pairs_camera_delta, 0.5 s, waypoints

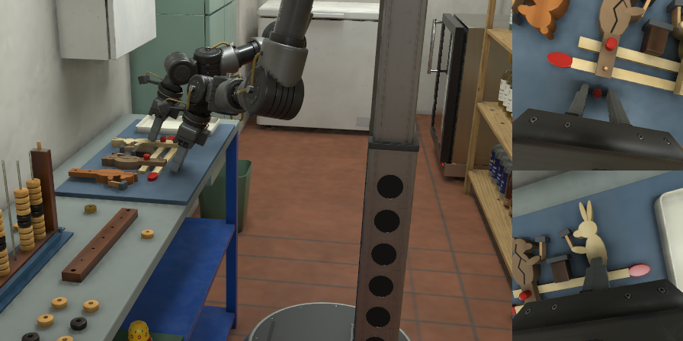R -284 -95 1835, -39 84 37, 15 -34 93, 0. L -199 -17 1686, -38 84 37, 14 -35 93, 34. Base. Camera 606, 1 -94 -35

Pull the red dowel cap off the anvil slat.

R: position x=-2 y=+12 z=+5 rotation rx=-0.1 ry=+0.0 rz=-0.4 | L: position x=-19 y=-45 z=-14 rotation rx=+0.0 ry=+0.1 rz=-0.2 | base forward=+0 left=+0 turn_left=+0.0
